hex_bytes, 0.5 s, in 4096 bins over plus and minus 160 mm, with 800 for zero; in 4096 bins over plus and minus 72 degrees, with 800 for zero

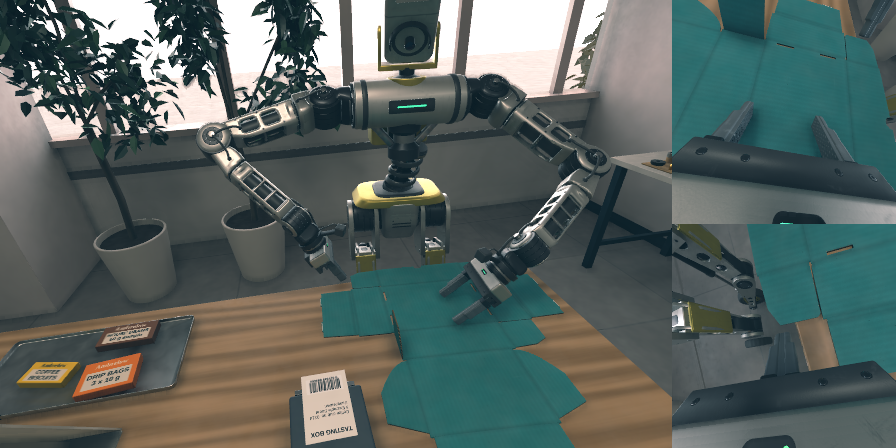R -19 576 757, 50 87 4, 7 0 -100, 0. L 240 566 612, -74 67 -4, -6 0 100, 83. Base. Camera 584, -3 48 88, 100 6 0

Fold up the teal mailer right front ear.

92B80B8378048047F3FFF8008008008008008003FF800800800
